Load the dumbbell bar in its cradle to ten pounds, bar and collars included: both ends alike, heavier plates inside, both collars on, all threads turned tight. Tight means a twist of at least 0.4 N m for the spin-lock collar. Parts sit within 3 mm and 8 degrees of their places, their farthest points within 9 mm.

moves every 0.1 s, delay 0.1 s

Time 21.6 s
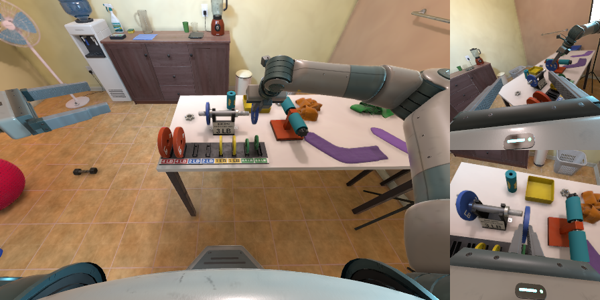C550 R537601397499581558600500502012e617548328 L412555348567516573573506432128e347603240

R498530534
R492517522
R488507511
hold
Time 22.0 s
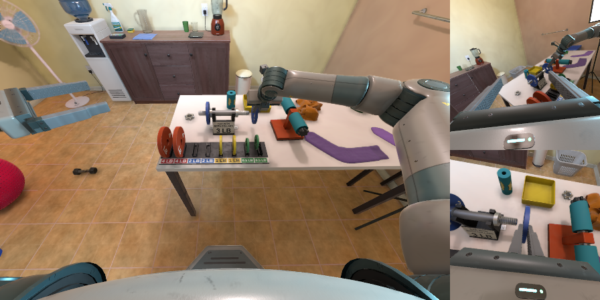C550 R538610407500581559600499501012e615551330 L412555348567516573573506432128e347602240

hold
hold
hold
R500496498501500501500
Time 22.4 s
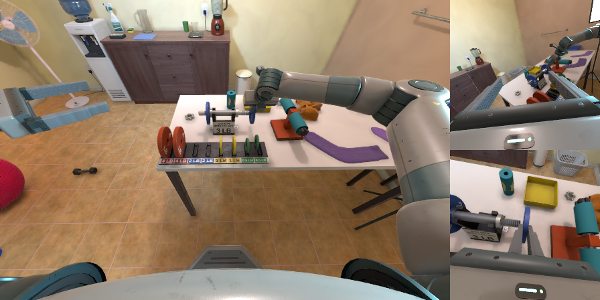C550 R535611408500581559600499501012e612552331 L412555348567516573573506432128e347602241

hold
hold
R496496498
R492497499
R487497499
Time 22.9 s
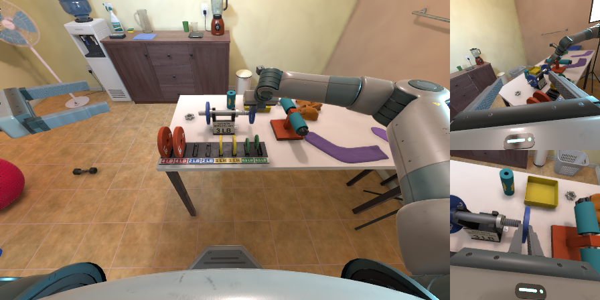C550 R535611408499581559600500501012e612552331 L412555348567516573573506432128e347602241

R484497499
R479496498
R474496497
R473496498
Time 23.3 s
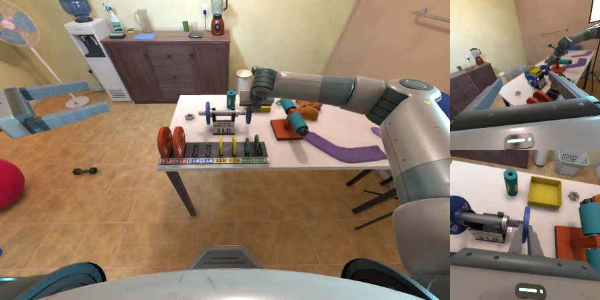C550 R529611408499581559600500501012e606553334 L412555348567516573573506432128e347602240

R474497498
R479497498
R483496498e485500506
R490496498e490497504
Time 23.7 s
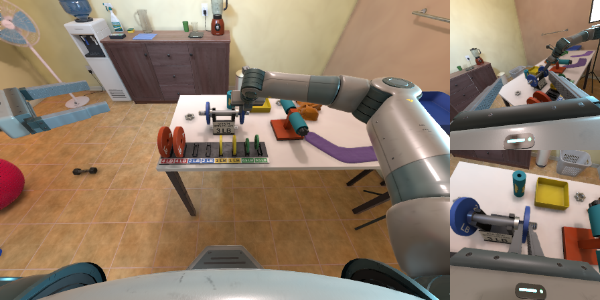C550 R521612408499581559600500501012e601553337 L412555348567516573573506432128e347602240

hold
hold
hold
hold
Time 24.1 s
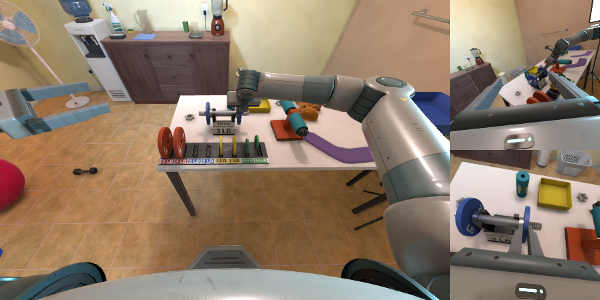C550 R519612408499581559600500501012e599553338 L412555348567516573573506432128e347603240

R501498499500500500510
R501498499500500500507
hold
hold
hold
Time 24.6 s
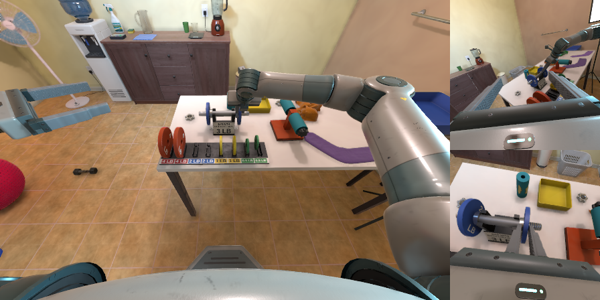C550 R519612408499581559600500501019e599553338 L412555348567516573573506432128e347603241

hold
R501496496
R501488490
R501479483
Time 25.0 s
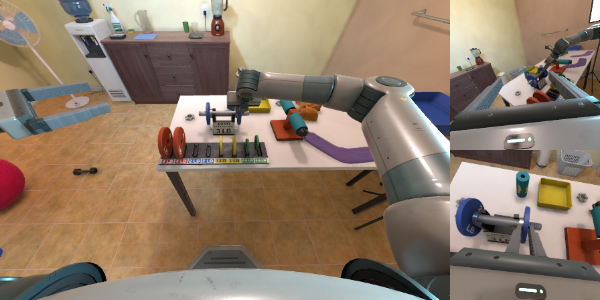C550 R519612408499581559600500501019e599553338 L412555348567516573573506432128e347603241

R501471476
R499471468
R497479458
R494491449500500500517e502495499
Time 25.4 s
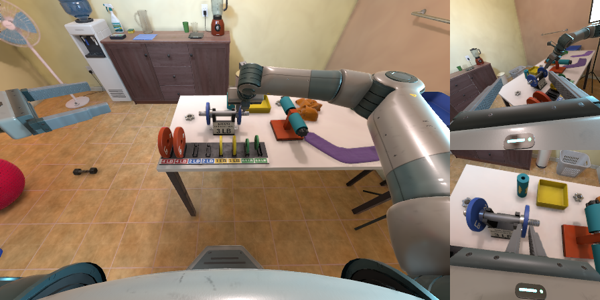C550 R518604400499581559600500501019e601548337 L412555348567516573573506432128e347603241

R492503442
R491511438499500500500e495505502
R490517435e491509504
R490519436e486509505
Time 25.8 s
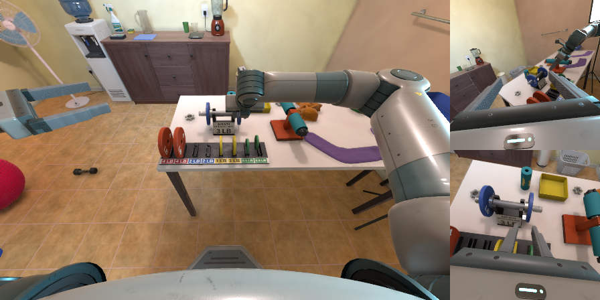C550 R516604385499581559600500501036e601549337 L412555348567516573573506432128e347603241

R489521438498500500500
R491524450
R494529467
R497533485
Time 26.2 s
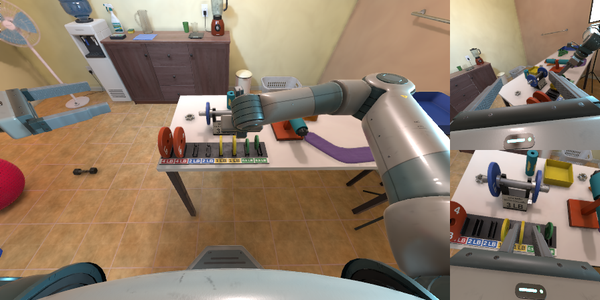C550 R512611364499581558600500502036e596554339 L412555348567516573573506432128e347603241

R499534500
R500531507
R500526509
R500519507
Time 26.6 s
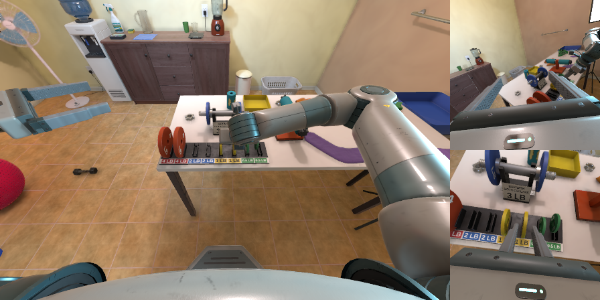C550 R512621363499582558600500501036e595560339 L412555348567516573573506432128e347603241

hold
hold
hold
hold
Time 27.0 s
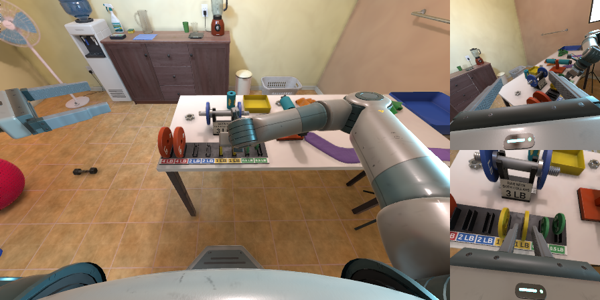C550 R511626365499582558600500501036e596563338 L412555348567516573573506432128e347603241

hold
R501499499500500500464
hold
hold
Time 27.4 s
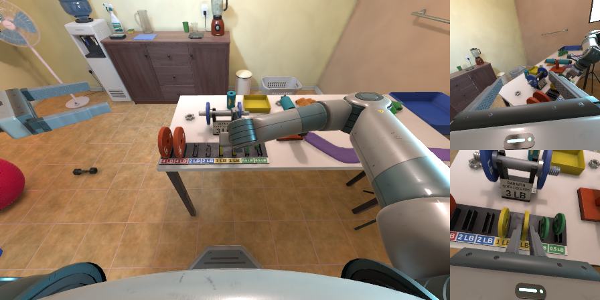C550 R511626365499582558600500501010e596563338 L412555348567516573573506432128e347603241

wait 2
R501498499e500495501
R501490499
R501481499
R501469500
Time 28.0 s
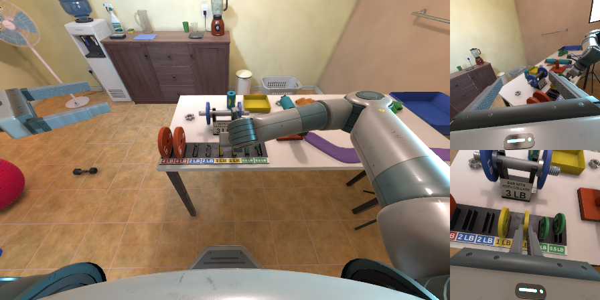C550 R511626365499582557600500502010e596562338 L412555348567516573573506432128e347602241

R501462499
R501462499
R501467499
R501479498
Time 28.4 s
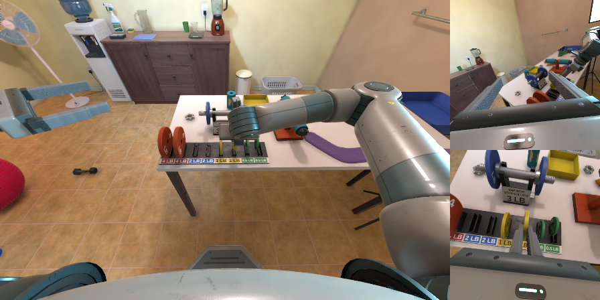C550 R512616365499582557600500501010e596556339 L412555348567516573573506432128e347602241

R501488499
hold
hold
hold
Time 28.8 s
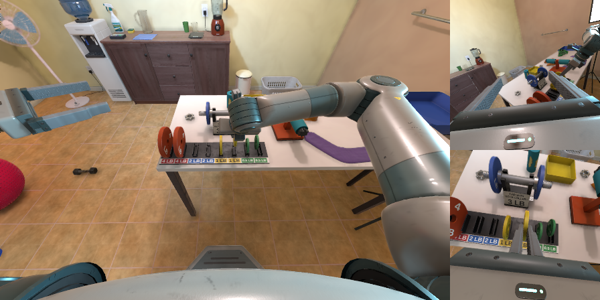C550 R512611365499582557600500502010e596553339 L412555348567516573573506432128e347602241

R499488500
R495479502e494487503
R483472508e483480506 Le500499500
R470469515e471480509
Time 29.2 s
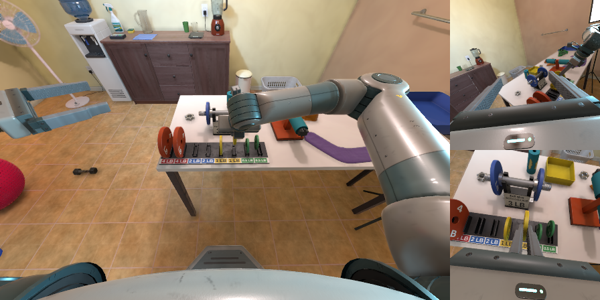C550 R510607366499582557600500501010e594550339 L412555348567516573573506432128e347603241

R457469522502500500500e457479511
R449469527e449480511
R444471529502500501500e446482509
R442473530
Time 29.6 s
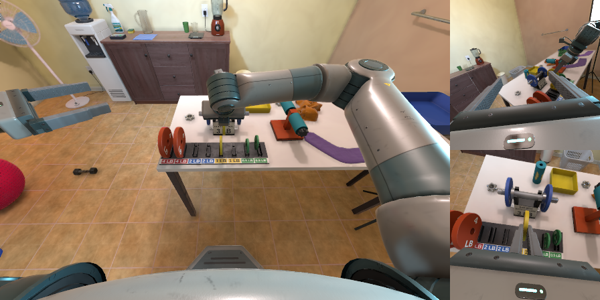C550 R497599373500582557600499501010e584545342 L412555348567516573573506432128e347603240

R441479531
R441485532
R442495533
R445506535
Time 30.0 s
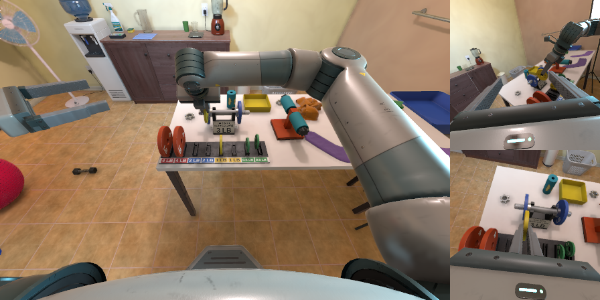C550 R476592385500582557600500501010e561539344 L412554348567516573573506432128e347601241

R453518537502500501500
R463528540
R476537542503500500500
R486542542
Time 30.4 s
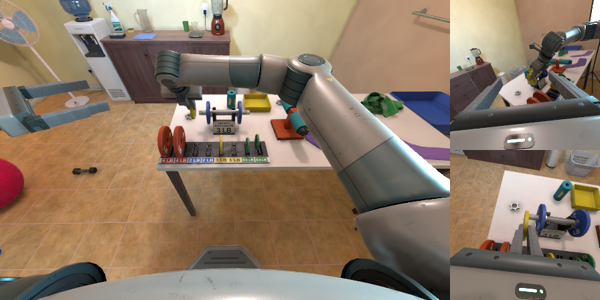C550 R463598396499582558600500501010e549543344 L413554348567516573573506432128e347601241

R496539536
R504531528
R510518517
R513509508
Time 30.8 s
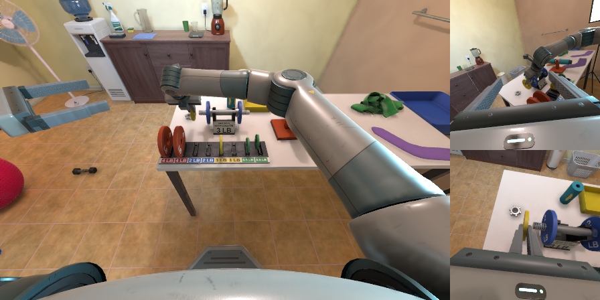C550 R461610407500581559600500501010e543551343 L413554348567516573573506432128e347601241

R511502502
hold
hold
hold
